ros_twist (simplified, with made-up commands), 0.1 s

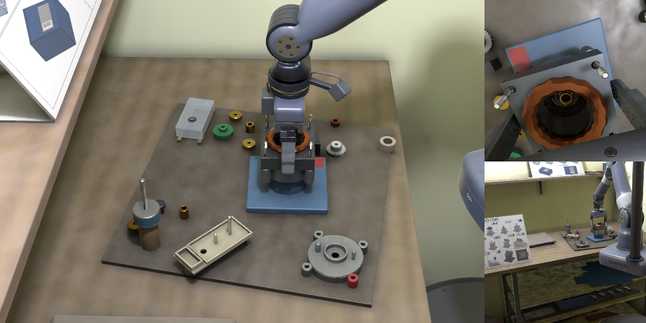R 443 -193 104, 0 0 -100, 37 93 0, 98. Camera 823 742 942, -23 -72 -65, -95 32 -2

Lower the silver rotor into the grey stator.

twist: {linear: {x: 0.013, y: 0.005, z: 0.127}, angular: {x: 0.00, y: 0.00, z: 0.00}}
gripper: {position: 0.098}
